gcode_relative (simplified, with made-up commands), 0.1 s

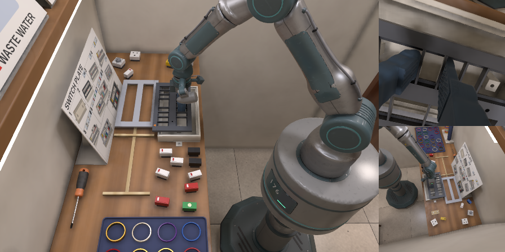R 337 -452 905, 0 0 -100, 39 92 0, 28. Base. Camera 666 271 1731, -29 -58 -76, -91 42 4

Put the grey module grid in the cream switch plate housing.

G91 G1 X-3.2 Y2.1 Z0.0 A0.0 B0.0 C0.0 S0.3
